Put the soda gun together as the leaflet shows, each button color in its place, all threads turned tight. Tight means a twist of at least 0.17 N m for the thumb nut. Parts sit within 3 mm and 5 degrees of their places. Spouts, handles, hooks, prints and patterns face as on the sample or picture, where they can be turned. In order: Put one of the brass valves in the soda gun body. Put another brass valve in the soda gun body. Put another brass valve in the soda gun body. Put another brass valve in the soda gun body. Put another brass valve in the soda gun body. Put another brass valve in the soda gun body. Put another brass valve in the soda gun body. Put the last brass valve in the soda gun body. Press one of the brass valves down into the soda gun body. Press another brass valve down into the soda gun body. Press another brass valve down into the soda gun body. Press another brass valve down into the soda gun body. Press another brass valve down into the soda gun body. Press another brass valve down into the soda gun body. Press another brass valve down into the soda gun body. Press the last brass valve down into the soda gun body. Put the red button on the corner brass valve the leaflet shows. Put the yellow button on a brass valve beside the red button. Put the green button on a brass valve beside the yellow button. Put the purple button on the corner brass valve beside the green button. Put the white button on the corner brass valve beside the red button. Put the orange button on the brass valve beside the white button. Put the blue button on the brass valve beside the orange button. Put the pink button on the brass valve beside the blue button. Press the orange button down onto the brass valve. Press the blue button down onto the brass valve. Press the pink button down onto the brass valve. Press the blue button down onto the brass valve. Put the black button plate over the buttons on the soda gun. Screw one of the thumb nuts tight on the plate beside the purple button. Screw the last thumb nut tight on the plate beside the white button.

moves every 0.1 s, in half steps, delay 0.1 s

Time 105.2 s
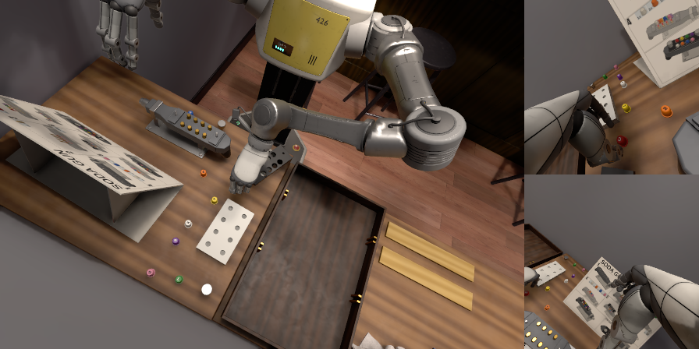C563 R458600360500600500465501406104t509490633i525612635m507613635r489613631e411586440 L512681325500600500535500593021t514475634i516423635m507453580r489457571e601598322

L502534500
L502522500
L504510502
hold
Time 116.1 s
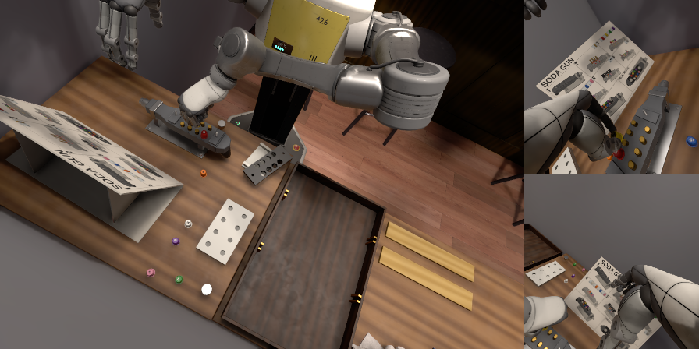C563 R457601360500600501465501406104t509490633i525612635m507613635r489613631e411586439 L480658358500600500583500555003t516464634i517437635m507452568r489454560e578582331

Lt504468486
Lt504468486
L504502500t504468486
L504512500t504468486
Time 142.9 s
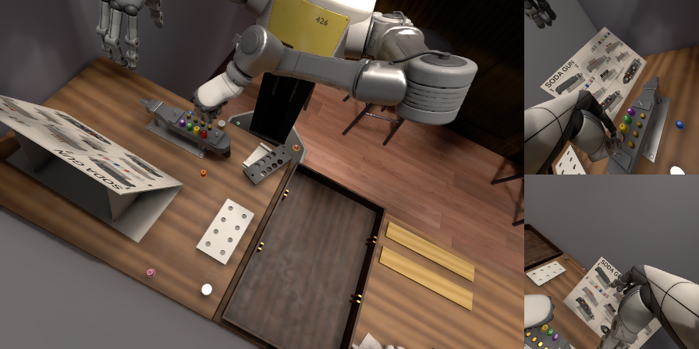C563 R458600360500600500465501406104t509490633i525612635m507613635r489613631e411586439 L489654361500600499588500548003t516464634i517438635m507451568r489454560e586576331

Lt504468486
L504502502t504468486
Lt504468486
Lt504468486
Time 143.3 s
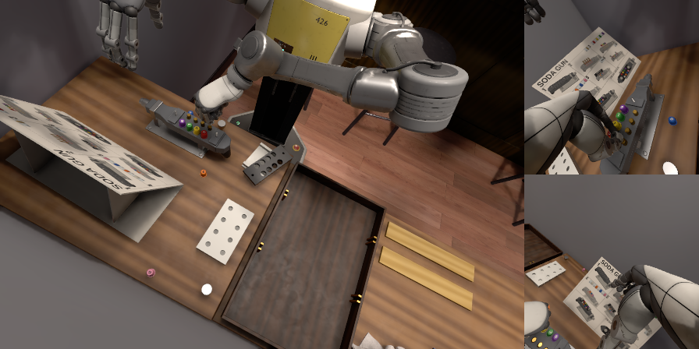C563 R458601360500600500465501406104t509490633i525612635m507613635r489613631e411586439 L489658363500600500589500546003t516464634i517438635m507451568r489454560e585579330

L502506500t504468486
L500518498t504468486
L500524498t504468486
L502520500t504468486
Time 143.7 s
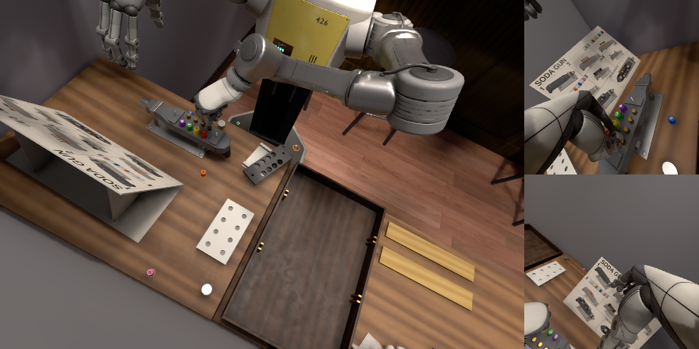C563 R458601360500600500465501406104t509490633i525612635m507613635r489613631e411586439 L489660362500600500589500546003t516464634i517438635m507451568r489454560e584581330

L504514500t504468486
L504508502t504468486
L502504500t504468486
L498502500t504468486
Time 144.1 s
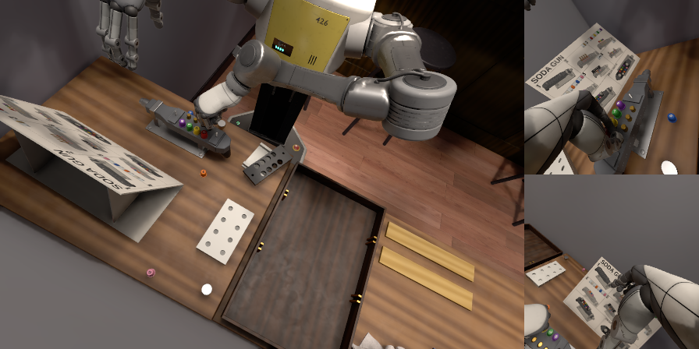C563 R458601360500600500465501406104t509490633i525612635m507613635r489613631e411586439 L489663362500600500589500546003t516464634i517438635m507451568r489454560e584584329

L498502500t504468486
L502504500t504468486
L504508500t504468486e500502498
L504514500t504468486
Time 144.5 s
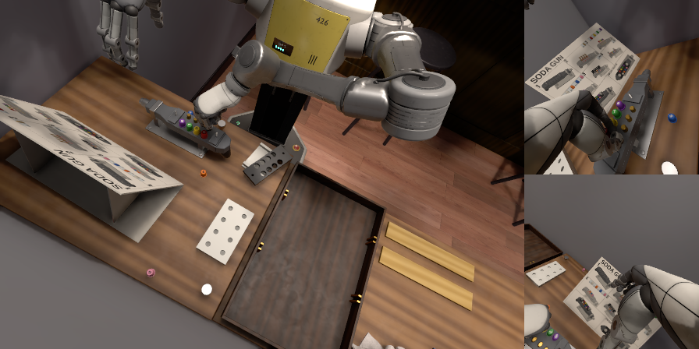C563 R458601360500600500465501406104t509490633i525612635m507613635r489613631e411586439 L488664362500600500589500546003t516464634i517438635m507451568r489454560e583584329

L504520502t504468486
L506524503t504468486
L506522501t504469486
Lt503469486
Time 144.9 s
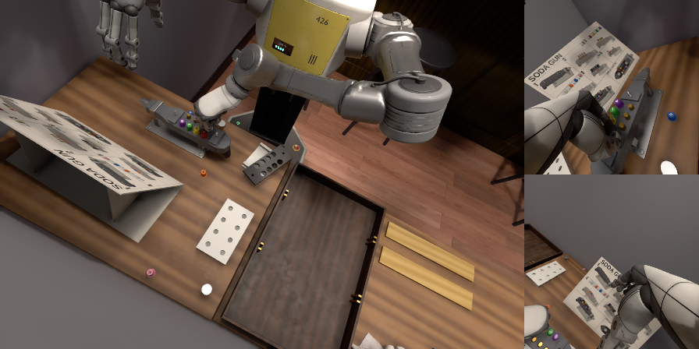C563 R458600360500600500465500406104t509490633i525612635m507613635r489613631e411586439 L489666362500600500589501546003t516463633i517437635m507451568r489454560e583586328

Lt503469487
Lt503470487
Lt503470487
L504512502t501484495i503517494
L504502502t500499500i500501500
L502498502t500501500i500499500
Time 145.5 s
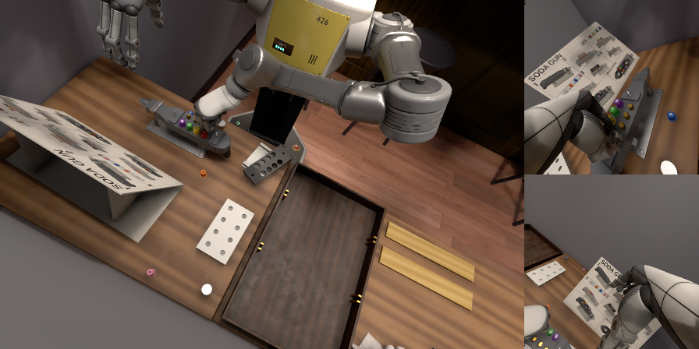C563 R458601360500600500465501406104t509490633i525612635m507613635r489613631e411586439 L489666362500600500589500546003t516464633i517437635m507451568r489454560e583586328

L502498502
L504496502t500500499i500500499
L504494502t500500499i500499500
L502484502500502500500t499504500i499496500m500500501r500500501
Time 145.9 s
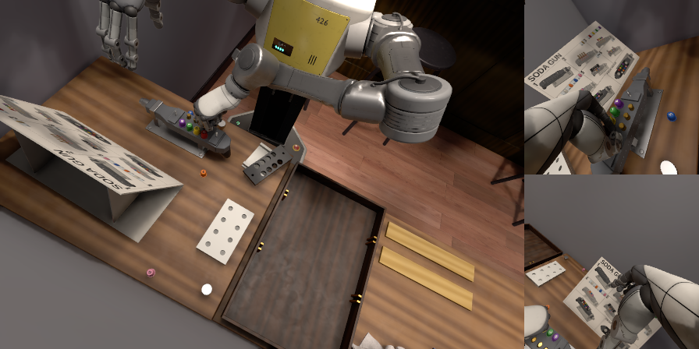C563 R457601360500600500465501406104t509490633i525612635m507613635r489613631e411586439 L489665362500600500589500546006t516466633i517435635m507451568r489454560e583586328

L502466500500504500500t498508501i499490500m500500502r500502505
L501448486500512500500m500501508r500501506
L500438462500524500500t499504501i500495500m500501505r500501506e546452506
L498456438500532500500m500501507r500501506e550468501
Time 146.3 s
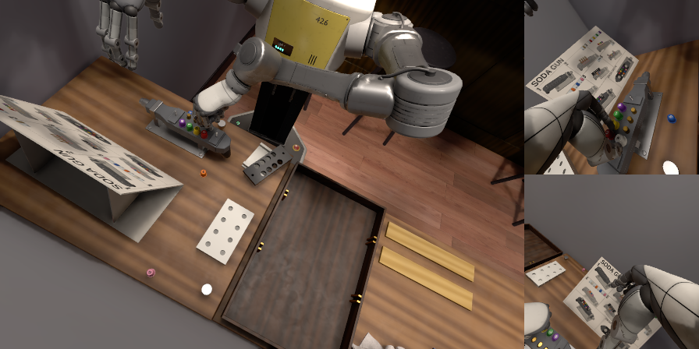C563 R457600360500600500465501406104t509490633i525612635m507613635r489613631e411586439 L488659361501600500591500542017t515472634i516426635m507452571r489455565e586581329

L498494419500536502500m500500506e541500492
L496538417502536502500r500501503
L497568429500536500500
L497586447500536500500
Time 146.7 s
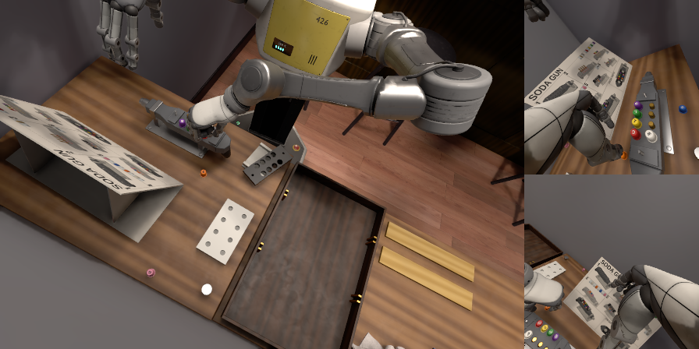C563 R458600360500600500465500406104t509490633i525612635m507613635r489613631e411586439 L487657346500600500598500518019t515474634i516425635m507453579r489456571e594579328

L498592460500536502500
L501582472498528502500e479540492
L503564486498516502500
L504538496m499500501
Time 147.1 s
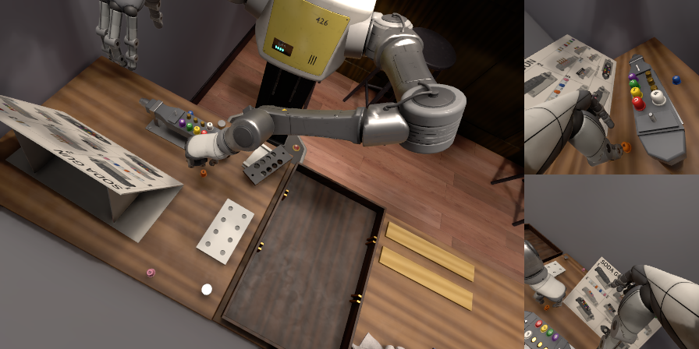C563 R457601360500600500465501406104t509490633i525612635m507613635r489613631e411586440 L486676336500600500600500494019t515474634i516425635m507453579r489457571e591588325

L504516500500502500500
hold
L502498502
hold
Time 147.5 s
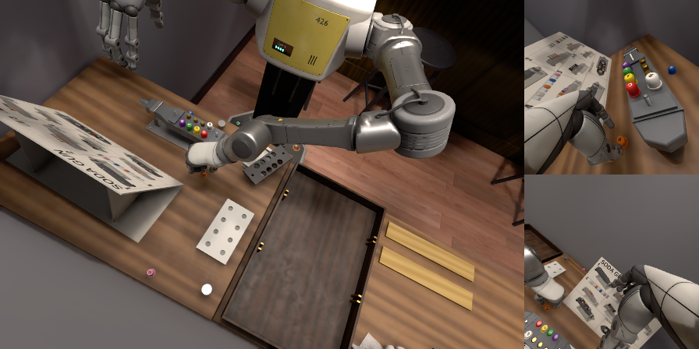C563 R458600360500600500465501406104t509490633i525612635m507613635r489613631e411586440 L486681335500600500600500490019t515474634i516425635m506453580r489457571e590592325

L502508502
L504526502
L504534500
L504528500
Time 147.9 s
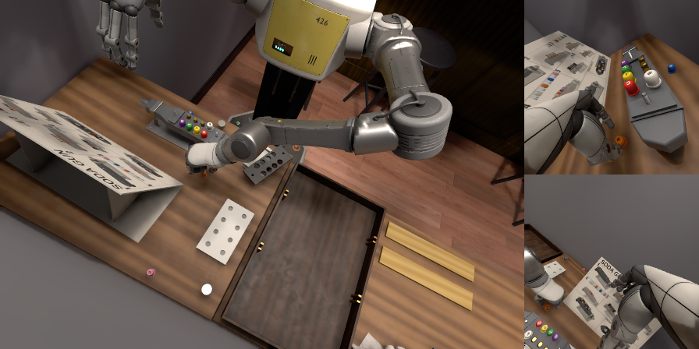C563 R458601360500600500465501406104t509490633i525612635m507613635r489613631e411586440 L486685335501600500600499490019t515474634i516425635m506453580r489457571e590596324

L504516502
L504506502
hold
hold
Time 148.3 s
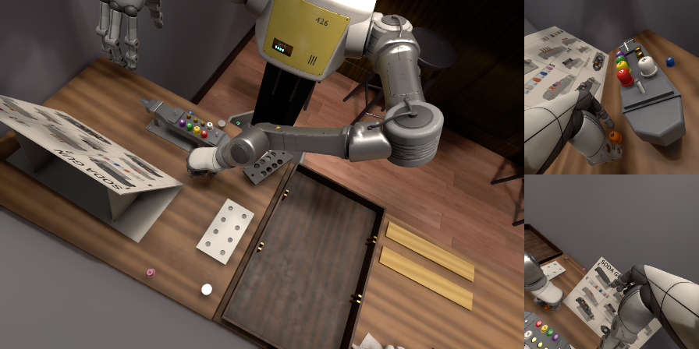C563 R458601360500600500465501406104t509490633i525612635m507613635r489613631e411586440 L487688335500600500600500491019t515474634i516425635m506453580r489457571e590598323

hold
Lt501496500i500504500
Lt501495500i500505500
Lt501495500i500505500
Lt501496500i500505500
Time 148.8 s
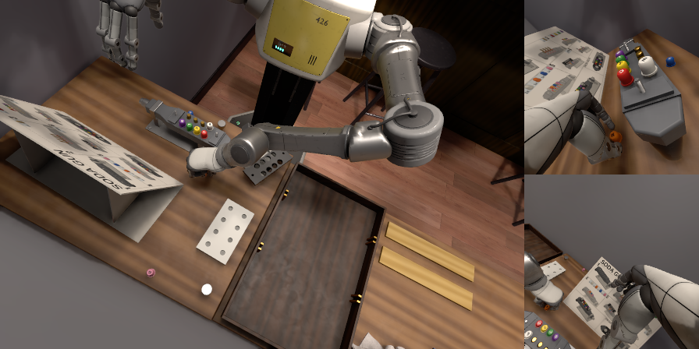C563 R458601360500600500465501406104t509490633i525612635m507613635r489613631e411586440 L487688335500600500600500491013t515470634i517428636m506453580r489457571e590598323

Lt501496500i500505500
Lt501496500i500506500
Lt500496500i500506500
Lt501496500i501506500
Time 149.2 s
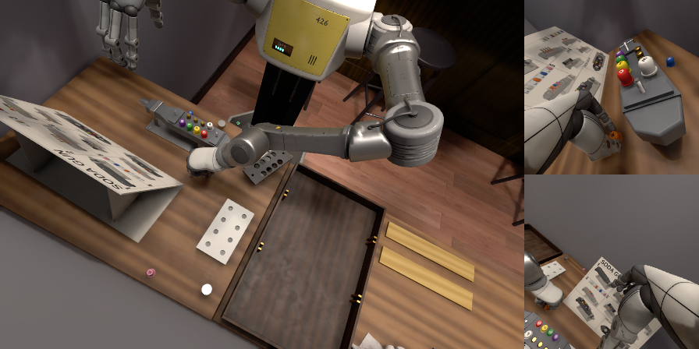C563 R458601360500600500465501406104t509490633i525612635m507613635r489613631e411586440 L487688335500600500600500491006t516465634i517434636m506453580r489457571e590598323

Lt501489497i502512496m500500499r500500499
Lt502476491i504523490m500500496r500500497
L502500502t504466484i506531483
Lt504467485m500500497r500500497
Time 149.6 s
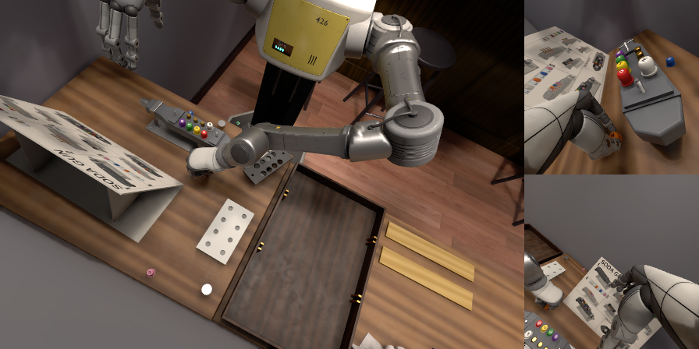C563 R458601360500600500465501406104t509490633i525612635m507613635r489613631e411586440 L487688335500600500600500491003t516464634i517437635m506452578r489457569e590598323

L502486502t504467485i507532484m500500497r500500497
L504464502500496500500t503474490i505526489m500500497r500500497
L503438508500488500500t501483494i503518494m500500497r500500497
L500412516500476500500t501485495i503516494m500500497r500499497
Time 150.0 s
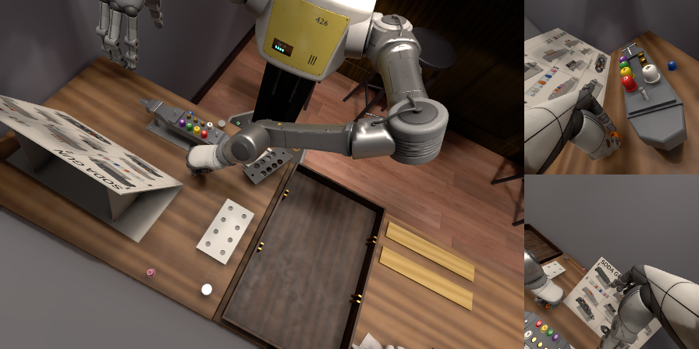C563 R457601360500600501465501406104t509490633i525612635m507613635r489613631e411586440 L487683335500600500600500493002t516463634i517436635m506452574r489457565e591596323

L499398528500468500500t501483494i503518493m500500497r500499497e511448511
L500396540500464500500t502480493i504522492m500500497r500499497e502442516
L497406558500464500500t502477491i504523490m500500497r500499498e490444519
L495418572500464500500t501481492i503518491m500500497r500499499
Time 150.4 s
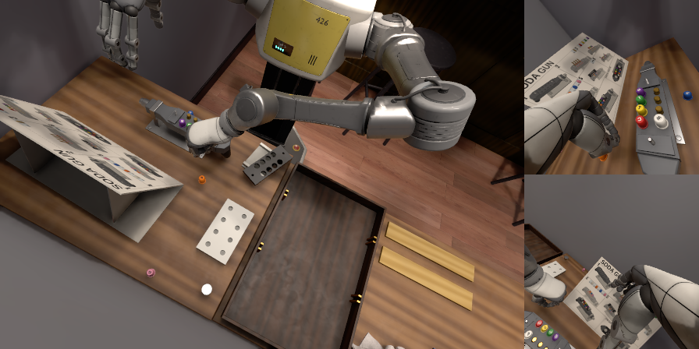C563 R458601360500600501465501406104t509490633i525612635m507613635r489613631e411586440 L486663342500600500599500516000t518456632i519445633m507452571r489455562e594586326

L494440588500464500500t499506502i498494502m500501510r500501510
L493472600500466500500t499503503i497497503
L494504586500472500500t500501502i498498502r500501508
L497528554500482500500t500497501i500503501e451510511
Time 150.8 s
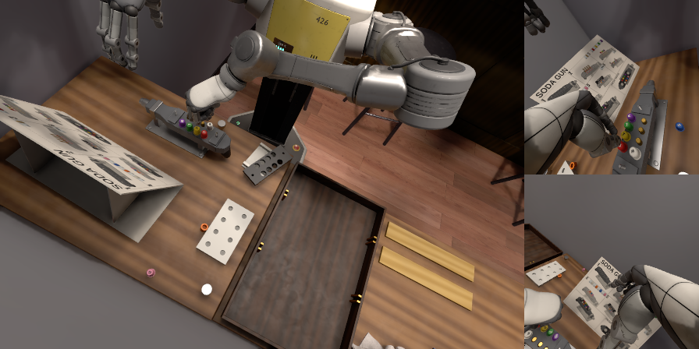C563 R457600360500600500465501406104t509490633i525612635m507613635r489613631e411586440 L484654362500600500590500543000t517459635i518442636m507453580r489456571e583578331

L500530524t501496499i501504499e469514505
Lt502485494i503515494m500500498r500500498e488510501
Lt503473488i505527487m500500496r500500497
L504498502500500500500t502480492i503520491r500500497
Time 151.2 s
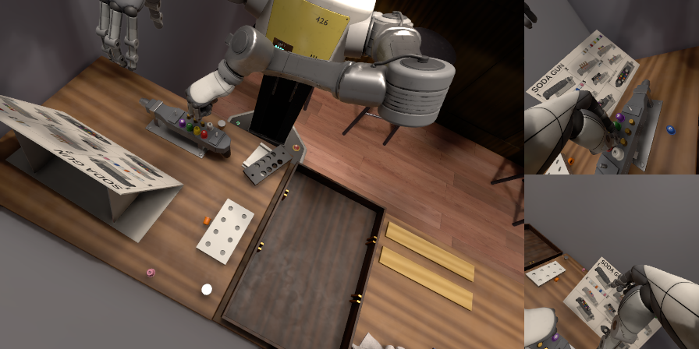C563 R458601360500600501465501406104t509490633i525612635m507613635r489613631e411586439 L483658365500600500589500546000t518456634i519445635m507453579r489457570e579579332

Lt502491496i501510496m500500497r500500497
Lt500499499i500502499m500500497r500500497
Li500502499m500500497r500500497
L504494500t500498499i500501500m500500497
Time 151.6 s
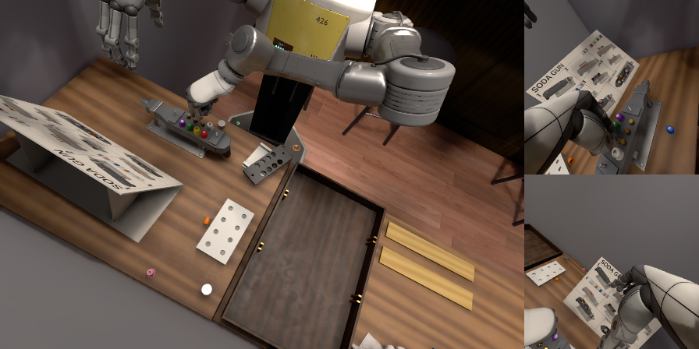C563 R457601360500600500465501406104t509490633i525612635m507613635r489613631e411586439 L483658365500600500589500546000t517457634i518444635m507453574r489457566e579579332

L504476496500498500500t500502500i500496501m501500500r500499500
L505460486500494500500t498511500i499487501m500500505r500500504
L509462451500484500500t497517500i498481500m500500507r500500506
L512474415500474500500
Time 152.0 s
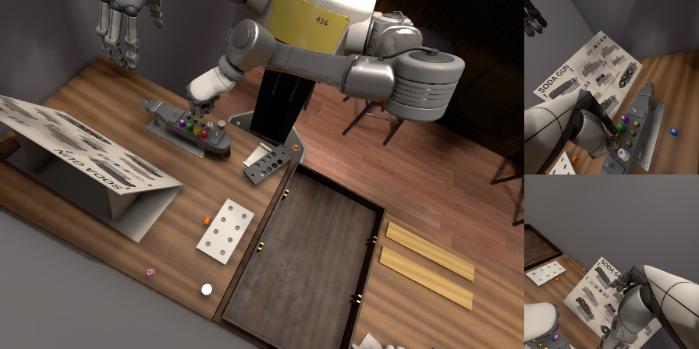C563 R457600360500600500465500406104t509490633i525612635m507613635r489613631e411586439 L484652361500600500586500551008t516467634i517433636m507453578r489457569e583575332

L516494395500470500500e533502489
L516510389500468500500m500500501r500500501e527512487
L516526391498468500500e520524484
L516536397498468500500t500500501e512534483
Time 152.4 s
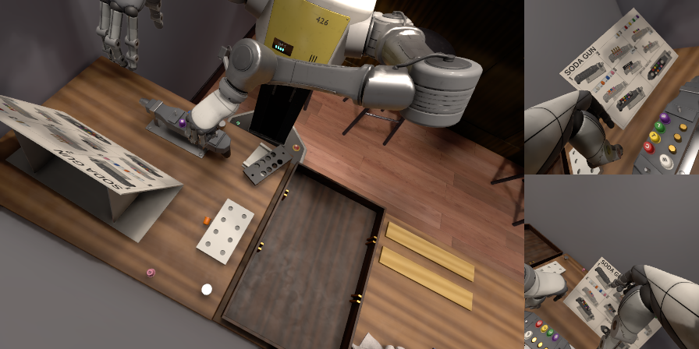C563 R458601360500600501465501406104t509490633i525612635m507613635r489613631e411586439 L487652340500600501574499567019t515474634i516424636m507453580r489456571e588576331

L515546401498468500500e506540482
L515550401498470502500t500499500e501544484
L515552403498470502500
L515554403498468500500
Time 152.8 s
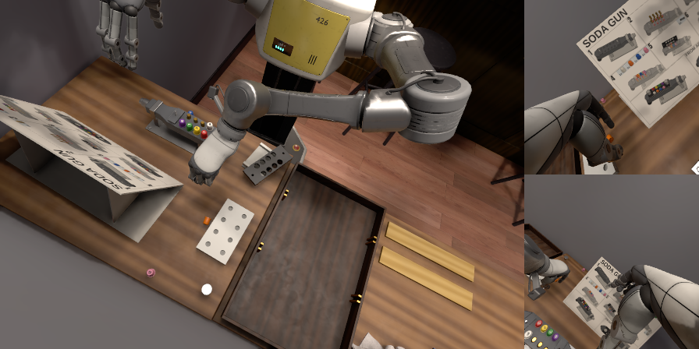C563 R457601360500600500465501406104t509490633i525612635m507613635r489613631e411586440 L490662319500600501557499582019t515474634i516424636m507453580r489456571e590583327

L515556407498468500500
L514560417498472500500e483552490
L511558445498480502500e482542494
L504548474498488502500e482538496
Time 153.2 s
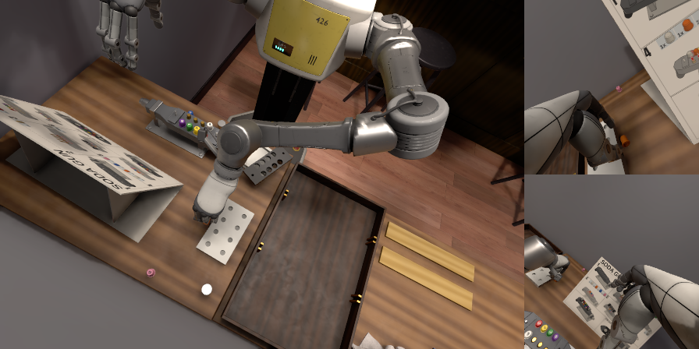C563 R457601360500600500465501406104t509490633i525612635m507613635r489613631e411586440 L492675300500600501538499592019t515474634i516424636m507453580r489456571e588593325

L503528494
hold
hold
L502498502
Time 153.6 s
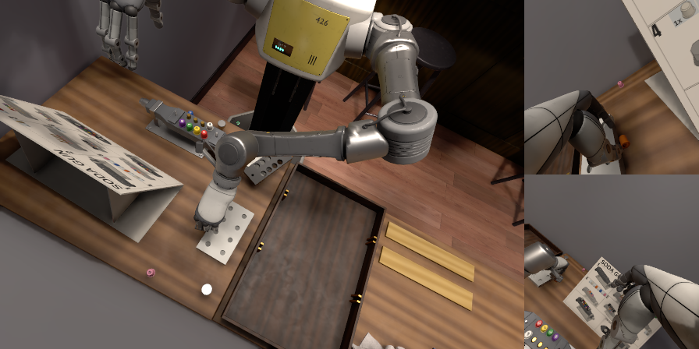C563 R458600360500600500465501406104t509490633i525612635m507613635r489613631e411586440 L492680298500600500535500594019t515474634i516424636m507453580r489456571e587598324

L502500500
L502510502
L500520502500498500500
L500526502
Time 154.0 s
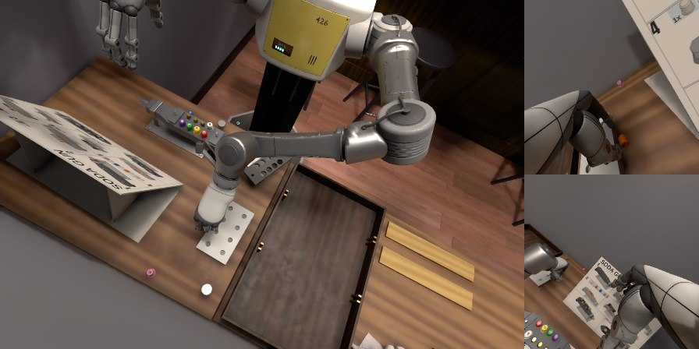C563 R458601360500600500465501406104t509490633i525612635m507613635r489613631e411586440 L492682298500600500535500594019t515474634i516424636m507453580r489456571e587599324

L502528502500496500500
L504528502
L504524502
L502514502
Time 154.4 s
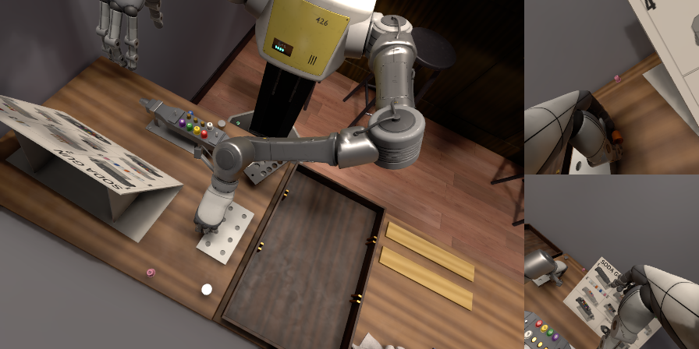C563 R457601360500600500465501406104t509490633i525612635m507613635r489613631e411586440 L492688298500600500533500594019t515474634i516424636m507453580r489456571e585603324

hold
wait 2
Lt501498500i500504500
Lt501496500i500505500
Li500505500
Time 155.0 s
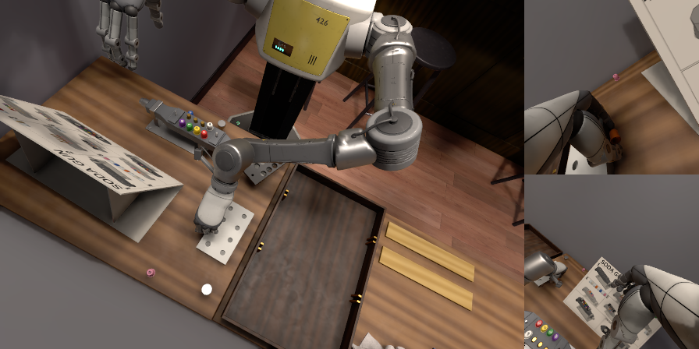C563 R458601360500600500465501406104t509490633i525612635m507613635r489613631e411586440 L492689298500600500533500594018t515473634i516425636m507453580r489456571e585605324

Lt500497500i500505500
Lt500497501i500505500
Li500505500
Lt501496500i501506500
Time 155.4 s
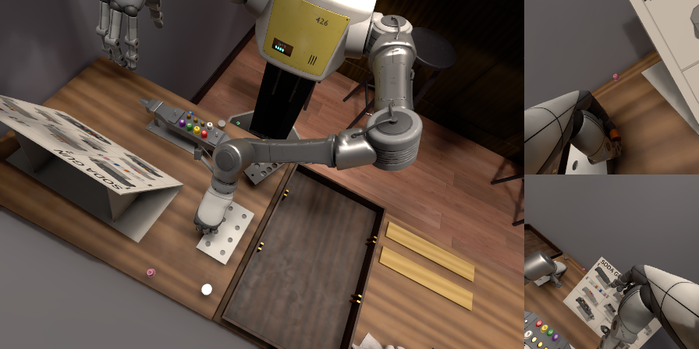C563 R458601360500600500465501406104t509490633i525612635m507613635r489613631e411586440 L492689298500600500533500594010t515469634i517432636m507453580r489456571e585605324

Lt501494500i501506500
Lt501494500i501506500
Lt501496499i501505498
Lt502491497i502510496m500500497r500500498
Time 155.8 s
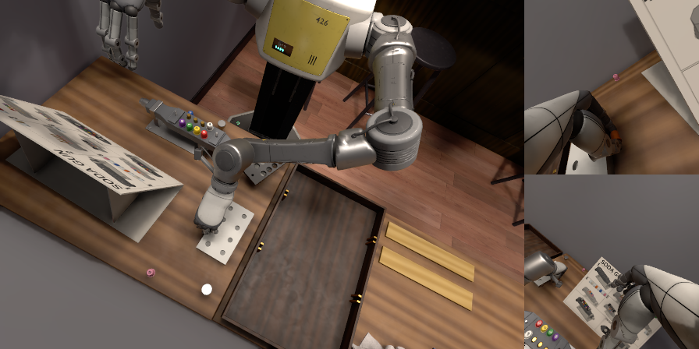C563 R458601360500600500465501406104t509490633i525612635m507613635r489613631e411586440 L492689298500600500533500594005t516466635i517436637m507453580r489456571e585605324

Lt503485495i502515494r500500497
Lt502485495i502515494m500500496r500500497
Lt501485495i502516494m500500497r500500497
L502494500t501486496m500500497r500500497
